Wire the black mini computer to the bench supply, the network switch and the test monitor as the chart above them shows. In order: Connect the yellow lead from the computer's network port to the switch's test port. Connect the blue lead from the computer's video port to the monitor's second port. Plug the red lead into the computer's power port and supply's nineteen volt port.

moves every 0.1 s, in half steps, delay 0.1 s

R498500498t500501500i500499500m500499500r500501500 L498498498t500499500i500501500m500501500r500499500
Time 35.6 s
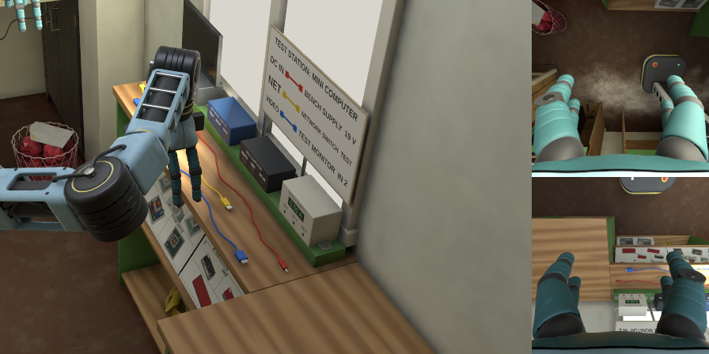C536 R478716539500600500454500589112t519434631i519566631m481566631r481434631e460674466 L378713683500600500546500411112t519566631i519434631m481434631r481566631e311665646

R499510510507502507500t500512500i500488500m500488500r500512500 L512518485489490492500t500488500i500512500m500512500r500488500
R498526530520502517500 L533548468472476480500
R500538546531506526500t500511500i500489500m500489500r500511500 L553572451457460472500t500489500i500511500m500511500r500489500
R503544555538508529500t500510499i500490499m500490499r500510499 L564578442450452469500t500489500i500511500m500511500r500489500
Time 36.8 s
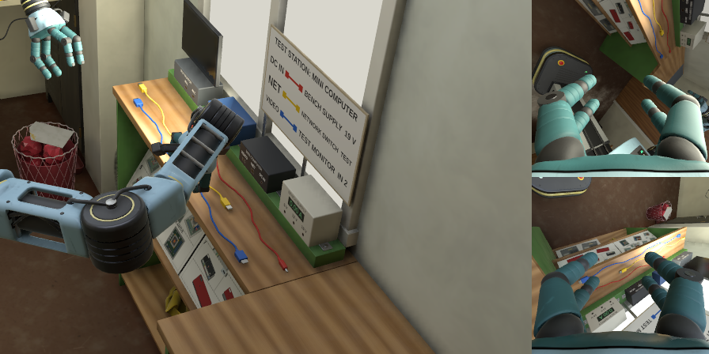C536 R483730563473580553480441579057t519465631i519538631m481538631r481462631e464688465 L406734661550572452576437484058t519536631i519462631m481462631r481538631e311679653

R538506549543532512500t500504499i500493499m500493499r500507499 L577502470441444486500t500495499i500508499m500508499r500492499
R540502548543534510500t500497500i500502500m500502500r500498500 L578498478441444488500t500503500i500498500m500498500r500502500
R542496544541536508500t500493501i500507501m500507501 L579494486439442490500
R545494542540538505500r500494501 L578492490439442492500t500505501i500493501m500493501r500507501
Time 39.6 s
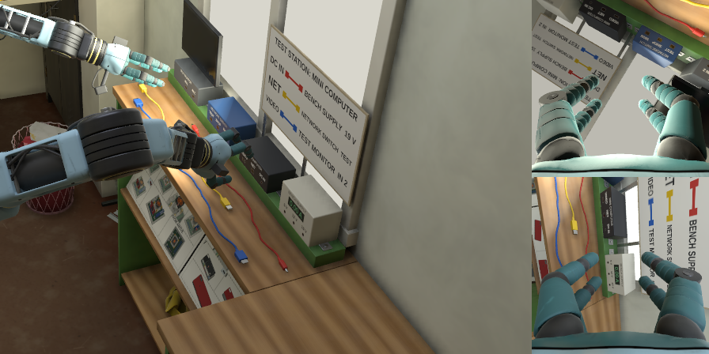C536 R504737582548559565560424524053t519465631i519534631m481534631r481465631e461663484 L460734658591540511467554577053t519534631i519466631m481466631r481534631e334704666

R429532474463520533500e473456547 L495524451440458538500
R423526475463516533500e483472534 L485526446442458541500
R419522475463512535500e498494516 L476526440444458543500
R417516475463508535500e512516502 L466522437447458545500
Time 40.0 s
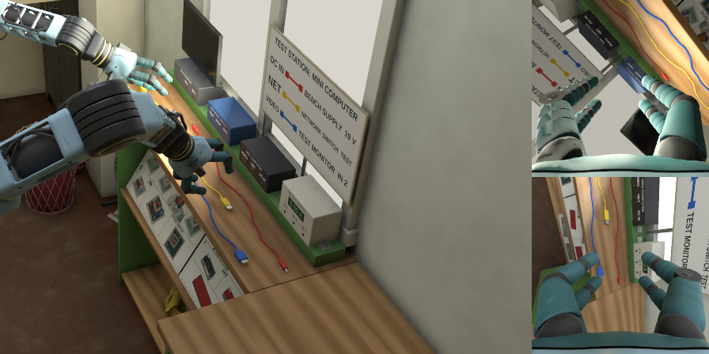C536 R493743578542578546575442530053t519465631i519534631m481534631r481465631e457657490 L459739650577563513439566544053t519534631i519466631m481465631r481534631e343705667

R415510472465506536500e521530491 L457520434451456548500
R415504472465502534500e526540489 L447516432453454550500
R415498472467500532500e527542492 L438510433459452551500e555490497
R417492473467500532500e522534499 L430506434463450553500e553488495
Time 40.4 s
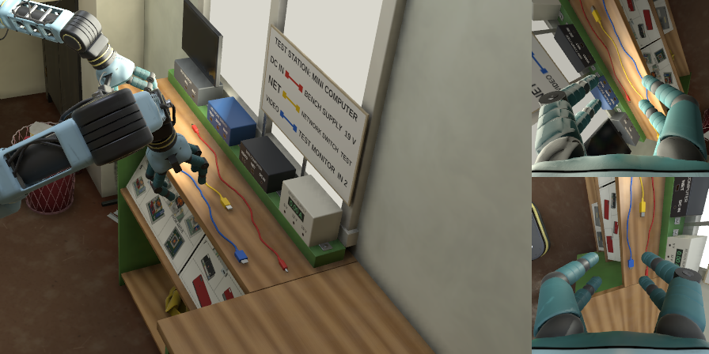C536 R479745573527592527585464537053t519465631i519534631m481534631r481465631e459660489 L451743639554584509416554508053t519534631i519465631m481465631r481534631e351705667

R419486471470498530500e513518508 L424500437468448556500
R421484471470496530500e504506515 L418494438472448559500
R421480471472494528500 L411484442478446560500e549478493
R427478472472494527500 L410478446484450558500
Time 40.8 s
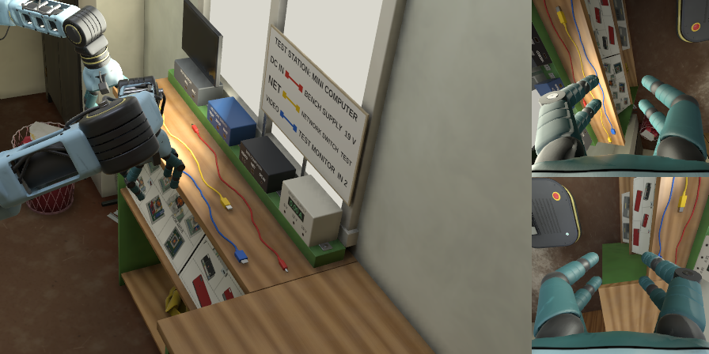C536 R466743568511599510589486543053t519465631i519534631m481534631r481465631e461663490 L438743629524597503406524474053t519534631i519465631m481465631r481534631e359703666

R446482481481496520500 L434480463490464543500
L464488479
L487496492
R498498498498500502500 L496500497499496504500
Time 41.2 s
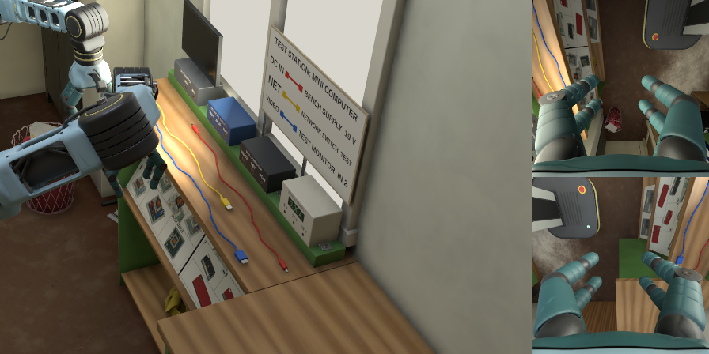C536 R457741565500600500589499546053t519465631i519534631m481534631r481465631e461663492 L427741623501600500411501455053t519534631i519465631m481465631r481534631e364700665

hold
R498498498
hold
R498498500
hold
R498498500 L498498498
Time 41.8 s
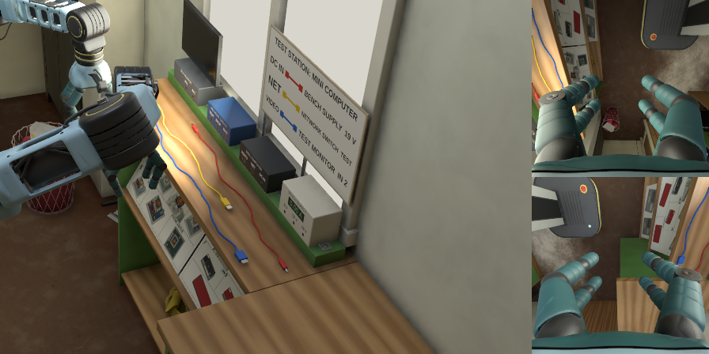C536 R457741565500600500589500546053t519465631i519534631m481534631r481465631e461663492 L427741623500600500411500454053t519534631i519465631m481465631r481534631e365700665

L499498496
hold
R498498498
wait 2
B502501500
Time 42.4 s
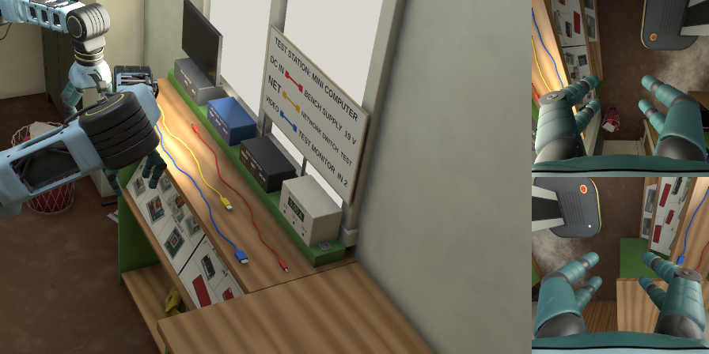C536 R457741565500600500589500546053t519465631i519534631m481534631r481465631e461663492 L427741623500600500411500454053t519534631i519465631m481465631r481534631e365700665

B509504500
B518508500
B527513500
B536517500
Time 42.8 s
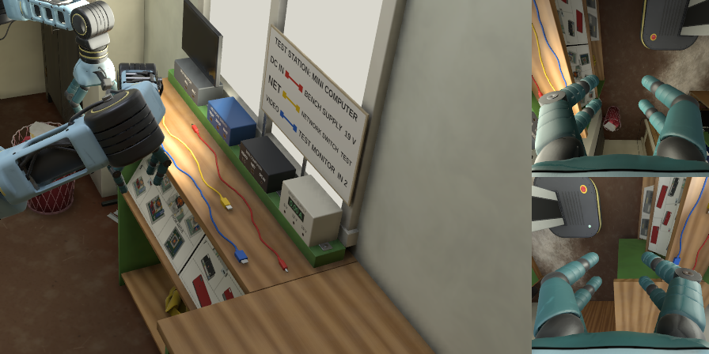C536 R460740569500600500589500546053t519465631i519534631m481534631r481465631e464663495 L430740627500600500411500454053t519534631i519465631m481465631r481534631e368700668

B543520499
B548523499
B551525499
B553525500
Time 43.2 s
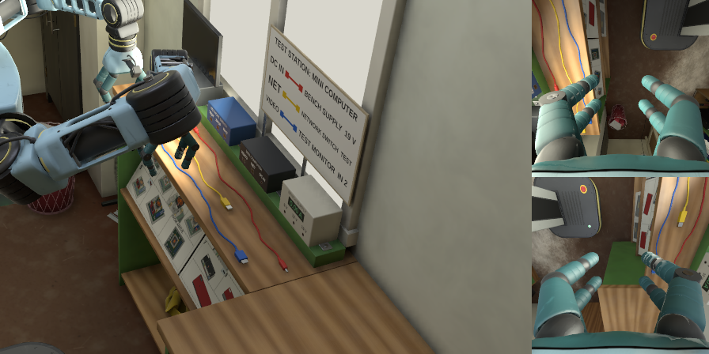C536 R474741586500600500589500546053t519465631i519534631m481534631r481465631e475663511 L444741644500600500411500454053t519534631i519465631m481465631r481534631e380700684

B554525500
B552525500
B549523499
B544520499
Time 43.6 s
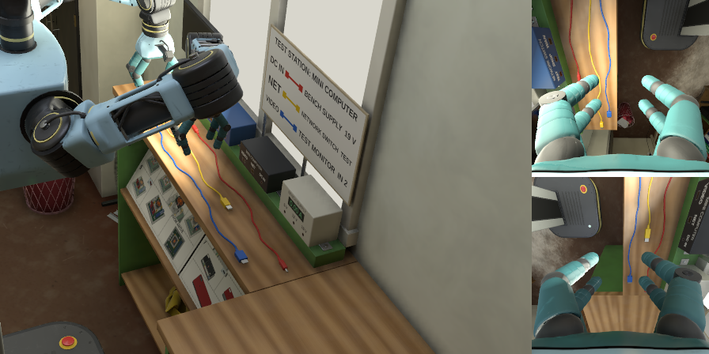C536 R489741606500600500589500546053t519465631i519534631m481534631r481465631e491663531 L459741664500600500411500454053t519534631i519465631m481465631r481534631e395700704

B537517500
B529514500
B521510500
B511505500
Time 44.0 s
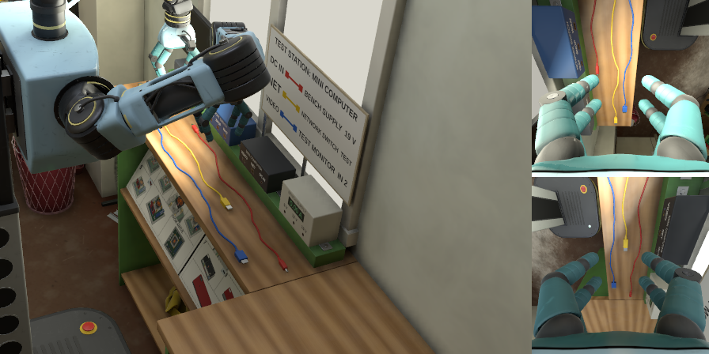C536 R499741619500600499589500546053t519466631i519534631m481534631r481465631e502662545 L469741677500600500411500454053t519534631i519465631m481465631r481534631e406700719

hold
hold
hold
hold
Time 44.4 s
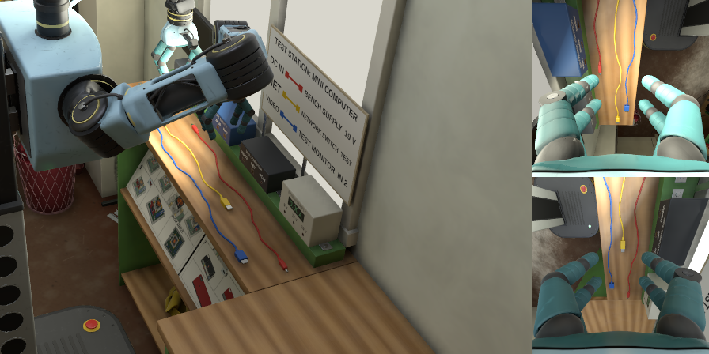C536 R500740620500600500589500546053t519465631i519534631m481534631r481465631e503662547 L470740678500600500411500454053t519534631i519465631m481465631r481534631e408700721

hold
hold
hold
L496498497
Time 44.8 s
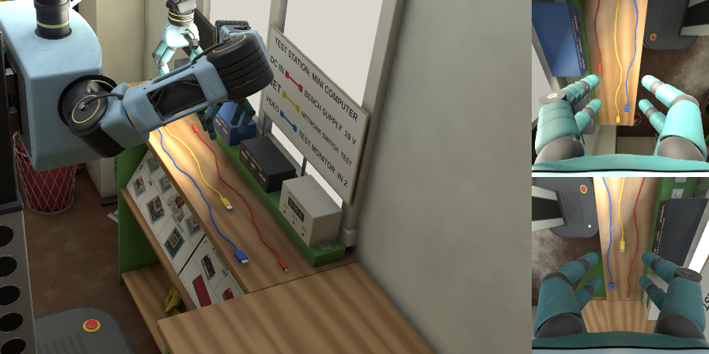C536 R500741621500600499589500546053t519465631i519534631m481534631r481465631e504663547 L470741679500600500411500454053t519534631i519465631m481465631r481534631e408700721

hold
hold
hold
R500510498t500512500i500488500m500488500r500512500 L489508519t500488500i500512500m500512500r500488500
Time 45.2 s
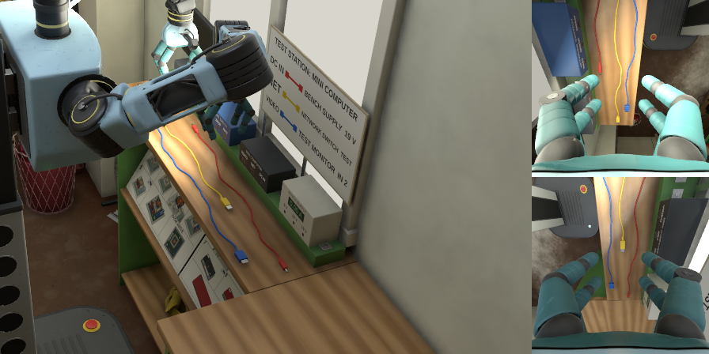C536 R500741620500600500589500546053t519466631i519534631m481534631r481465631e504663547 L470741679500600500411500454053t519534631i519465631m481465631r481534631e408700721

R500522498 L479518539
R500536500t500512500i500488500m500488500r500512500 L467530568t500488500i500512500m500512500r500488500
R500544500t500505499i500492498m500492498r500509498 L458540585t500495498i500509498m500509498r500492498
R502554500t500517494i500473490m500473490r500527490 L455544597t500483494i500527490m500527490r500473490
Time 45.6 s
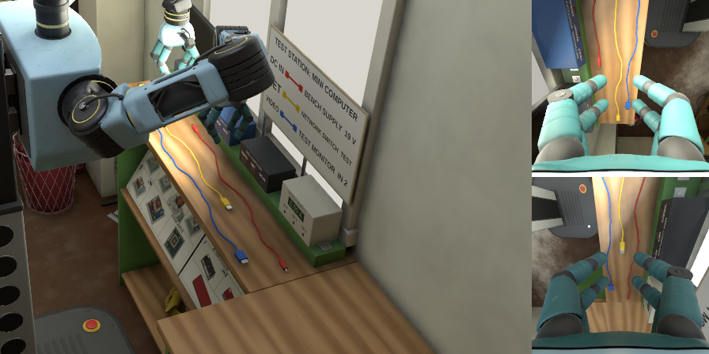C536 R500745620500600500589500546029t519478631i519523631m481523631r481477631e504664548 L467744686500600500411500454029t519522631i519477631m481477631r481523631e403701722

R504560501502500500500t500506499i500491498m500491498r500510498 L452546600t500494499i500509498m500509498r500491498
R504564501t500514495i500480492m500480492r500521492e511522520 L452546602500502500500t500487496i500519492m500519492r500480492
R504566499t500492504i500512505m500512505r500488505 L450546602t500508504i500488505m500488505r500512505
R504564499t500492503r500487504 L450546602t500508503
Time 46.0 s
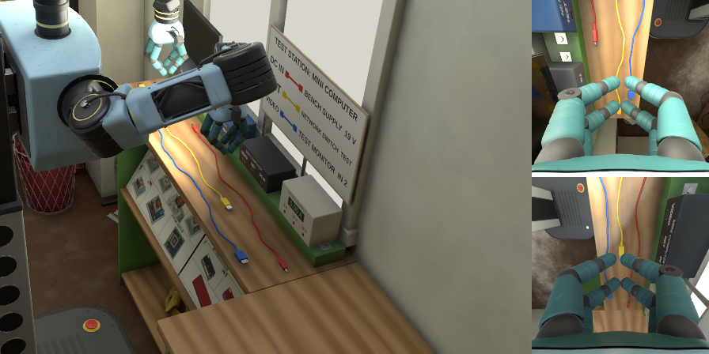C536 R501755621500600500589500546000t519490627i519505626m481507626r481494626e506668551 L459752703500600499411500455000t519510628i519494626m481493626r481506626e387702723

R502562498 L450546600
R502558498i500508502 L452550599m500493502r500507502
R500554498 L455554595
R500546498 L458560585t500501500
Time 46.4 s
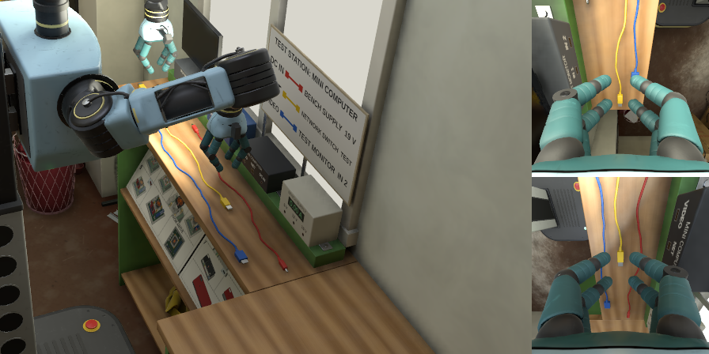C536 R502765621500600500589500546023t519480631i519520631m481519631r481480631e508672554 L452760720500600499411500455023t519520631i519481631m481480631r481519631e376702721

R499540496502500500500m500501500 L464562570i500499500
R499534496e510530501 L471558553
R501528496e510530499 L479548536
R500518498e508524499 L487530520
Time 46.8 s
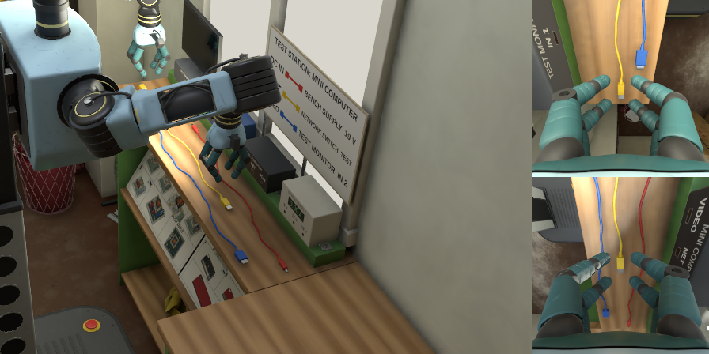C536 R502772621499600500589500546025t519480631i519521631m481520631r481480631e510676556 L446771731500600499411499455025t519521631i519480631m481480631r481520631e371702720

L493514509
hold
hold
hold
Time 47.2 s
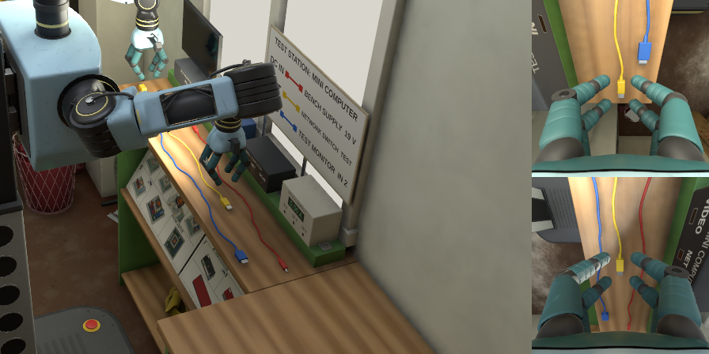C536 R502773621499600501589500546025t519480631i519521631m481520631r481480631e511679556 L445774734500600499411500455025t519521631i519479631m481480631r481520631e371702720

hold
hold
hold
R501500496 L501496496
hold
hold
R499498496
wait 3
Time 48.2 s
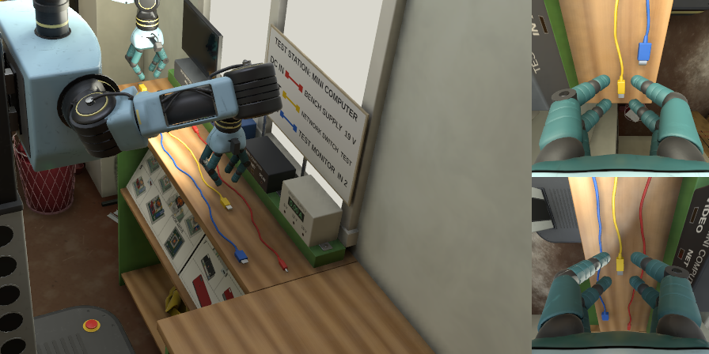C536 R502773621499600501589500546025t519480631i519521631m481520631r481480631e511679555 L445773733500600499411500455025t519521631i519479631m481480631r481520631e371702720

R500516498 L498516498
R500534498e507530507 L499534496
R498552498e511546508 L497550496
R498558498e511550508 L499556496
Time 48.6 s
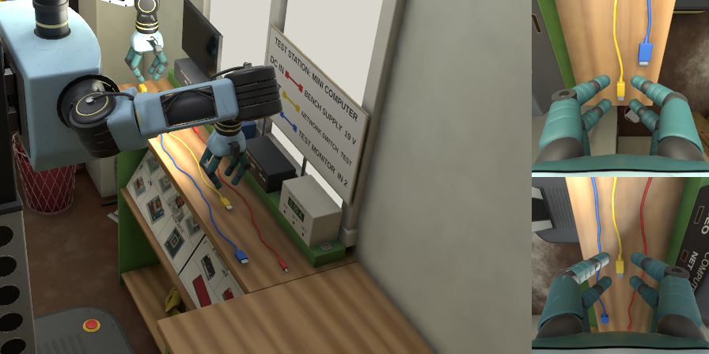C536 R502777621499600501589500546025t519480631i519521631m481521631r481480631e511680556 L445777733500600499411500455025t519521631i519479631m481480631r481520631e371703720

R498554498e509544509 L499554496
R498548498e507542507 L499548496
R498538498e506538503 L496538497
R498530498e504534501 L498528498
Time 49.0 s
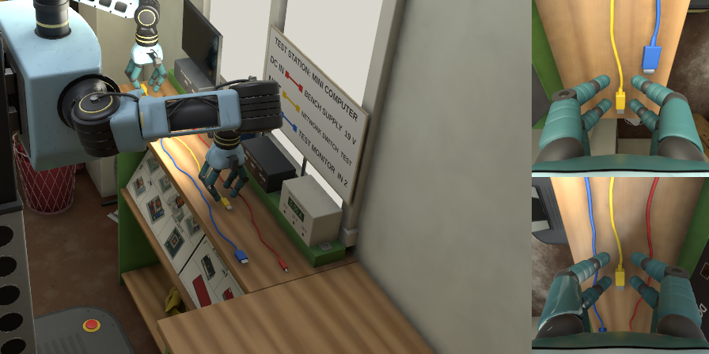C536 R502786621499600500589501546025t519480631i519521631m481521631r481480631e513688557 L445786733500600499411499455025t519521631i519479631m481480631r481520631e373705721

R498518498e502522500 L498516498
Re502514498 L498508498
hold
hold
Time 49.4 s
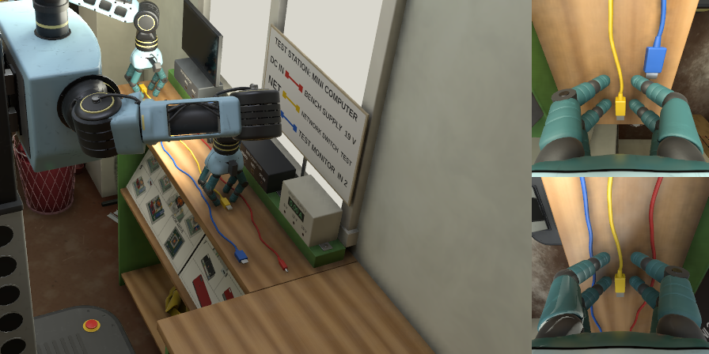C536 R502788621500600501589500546025t519480631i519521631m481521631r481480631e513692557 L445788733500600499411500455025t519521631i519479631m481480631r481520631e374706721

Lr500501500
hold
Rt500505500i500495500m500495500r500504500 Lt500495500i500506500m500505500r500495500
hold
Rt500505500i500495500 Lt500495500m500505500
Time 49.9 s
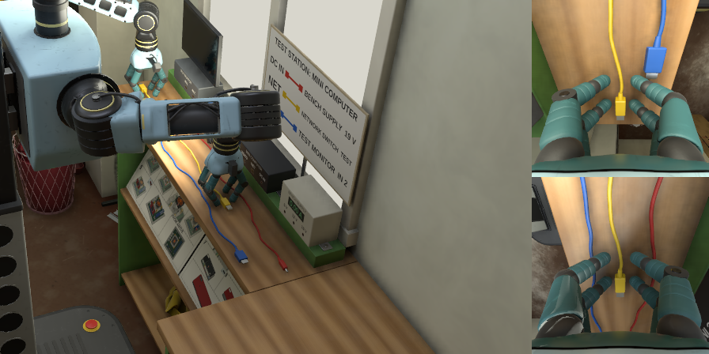C536 R502788621500600501589500546021t519482631i519519631m481520631r481481631e513692557 L445788733500600500411500455022t519519631i519481631m481481631r481519631e374705721

R498504498t500505500i500495500m500495500r500504500 Lt500495500i500506500m500505500r500495500
Rt500505500i500495500m500495500r500504500 Lt500495500i500506500m500505500r500495500
Rt500505500i500495500m500495500r500504500 Lt500495500i500506500m500505500r500495500
Rt500505500i500495500m500494500r500504500 Lt500495500i500506500m500506500r500495500
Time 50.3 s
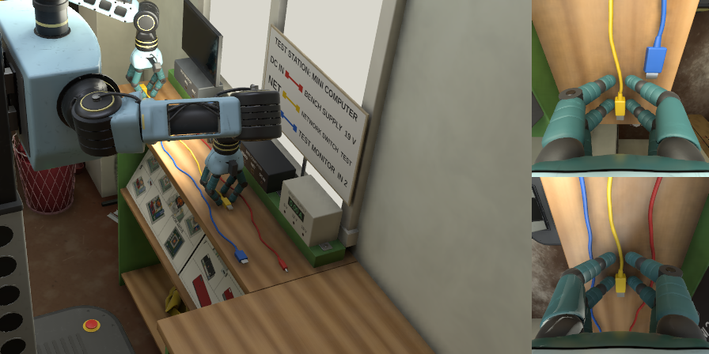C536 R502788621500600501589499546009t519488631i519513631m481517631r481486631e513692557 L445788733500600500411500455009t519512631i519488631m481485631r481515631e374705721

Rt500505500i500495500r500504501 Lt500495500i500506500m500501500r500500499
Rt500505500i500495500m500494499r500504500 Lt500495500i500506500
Rt500505500i500494500m500498499r500499500 Lt500494499i500506499r500500499
Rt500506499i500494499 Lt500494499i500507499
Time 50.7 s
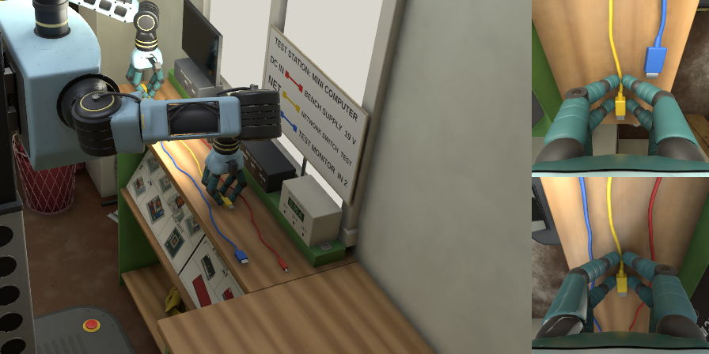C536 R502788621500600501589499546001t519492632i519510632m481516632r481488632e513692557 L445788733500600500411500455000t519508632i519492632m481485632r481515631e374705721

Rt500507499i500493499 Lt500493499
Ri500494499 Lt500484491i500524486m500524488r500478490
Rt500517490i500474485m500476489r500524488 Lt500470479i500542465m500543469r500459471
Rt500530478i500456465m500458471r500543470 Lt500461466i500551443m500551450r500451452
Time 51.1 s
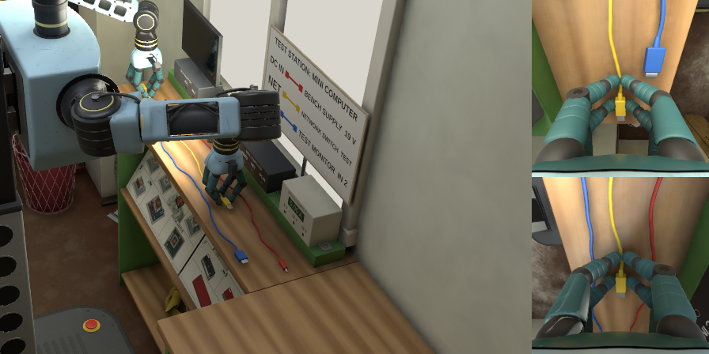C536 R502788621500600501589500546000t519494633i519510633m481515631r481486631e513692557 L445788733501600499411500455000t518507632i519493632m481487631r481513631e374705721

Rt500539466i500449444m500450452r500550451 Li500549445m500549451
Lt500465470i500548446
Rt500538467i500451446 L498502498500500500500r500452453
Rt500537468i500452447 Lt500466471
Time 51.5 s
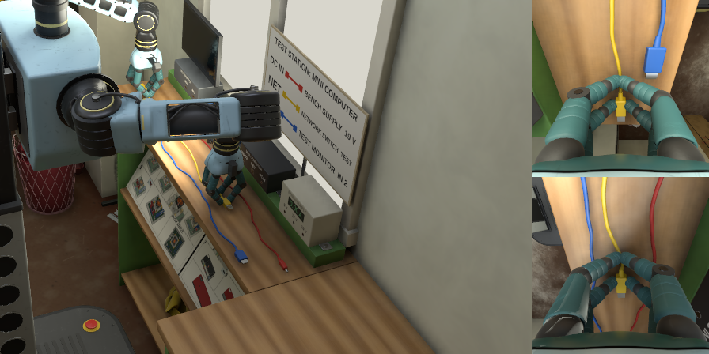C536 R502788621499600501589500546000t519495631i519507631m481513631r481489630e513692557 L445788733501600499411500455000t519503630i519495631m481489631r481513630e374706721

hold
hold
hold
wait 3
R501482496500498500500 L498476498500504500500
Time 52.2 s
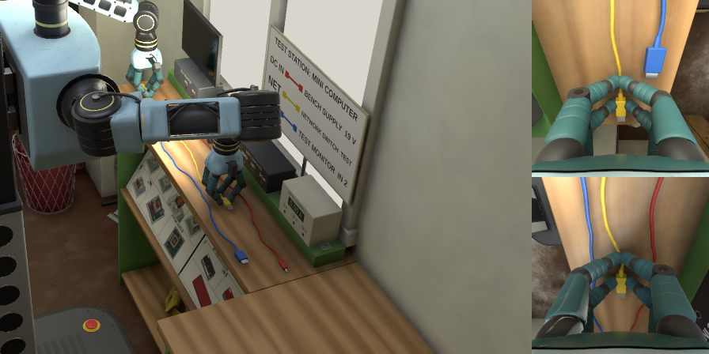C536 R502788621499600501589500546000t519496630i519506631m481513631r481489630e513692557 L445788733501600499411500455000t519504630i519495631m481489631r481512630e374705721

R499462496500492500500t500535470 L498452498500508500500
R497454496500480500500t500534471 L496426497500520500500
R493458495500468500500 L495418493500534502500
R493468493500458500500 L498418484500544502500
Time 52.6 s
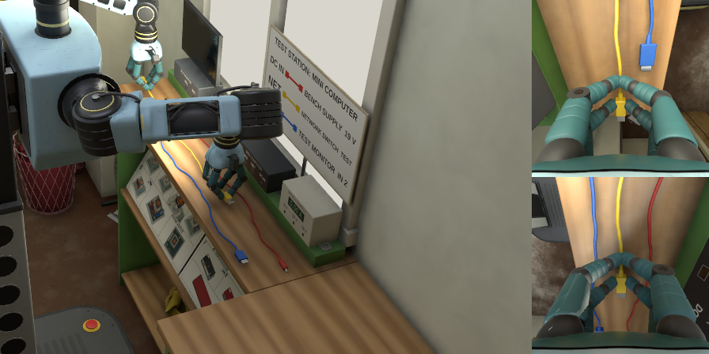C536 R502783621499600501586500551000t519498630i519506631m481513631r481489630e513690555 L444781733501600499408500461000t519503630i519495631m481489631r481512630e372704720

R495470493500454500500 L508426471498548502500
R495472493500452502500 L516446454498548502500
R493472491500452502500e497484492 L524466439498548502500t500466472
R493474491500454502500 L530484429498548500500
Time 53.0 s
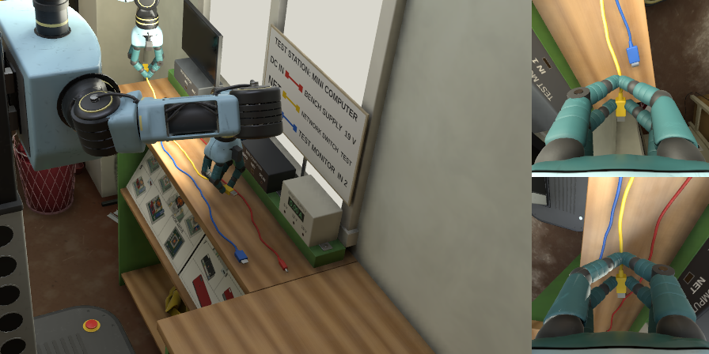C536 R501778620499600501570500572000t519498630i519506631m481513631r481489630e513688553 L446770728500600498401499487000t519503629i519495631m481489631r481513630e370702720

R495472493500454500500 L532492426498548500500
R495474493500454500500 L534496426498548500500
R497472494500452500500 L534498426498548502500e545510510
R497474496500452502500 L534500426498548502500e545508510
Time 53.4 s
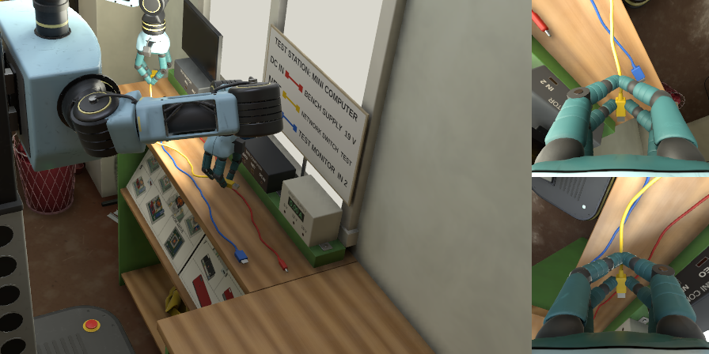C536 R500774619498600501548500588000t519498630i519506631m481513631r481489630e513685551 L451768716499600498401499514000t519503629i519495631m481489631r481513630e375703721

R496474497500454502500 L532498426498548500500
R496478501500454502500 L534498426498548500500
R497480508500454500500e499492508 L534498428498548500500
R498488512500454500500e500498512 L534500428498548500500
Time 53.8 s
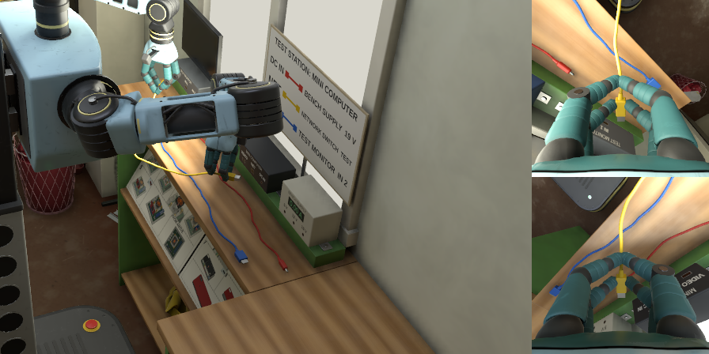C536 R499770619497600500523501597000t519498630i519506631m481513631r481489630e512684550 L457768704498600497409499541000t519503629i519495631m481489631r481513630e383705723

R500494514500454502500e500500518 L534500428498548500500
R500502514500454502500 L534498428498548500500
R502508514500452500500 L536498428498548500500
R504512513502452500500 L536498430498548500500
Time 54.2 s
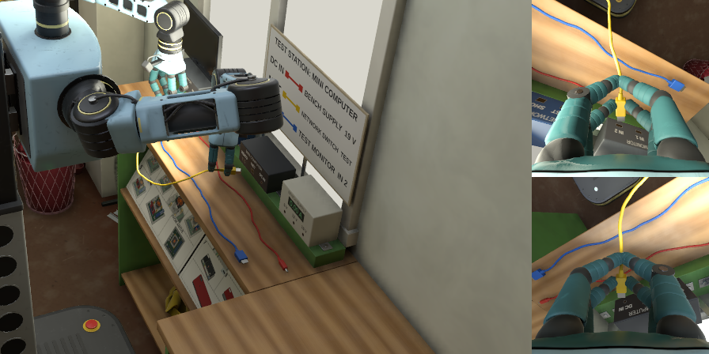C536 R499769622497600499496501600000t519498630i519506631m481513631r481489630e512684552 L463769693497600497424499564000t519503629i519495631m481489631r481513630e392707723

R507516509502454500500 L537502432498548500500
R509518507502454500500 L540512441498548500500
R511520506500456500500 L543524451498546500500
R511524508500462500500 L541536467498538500500
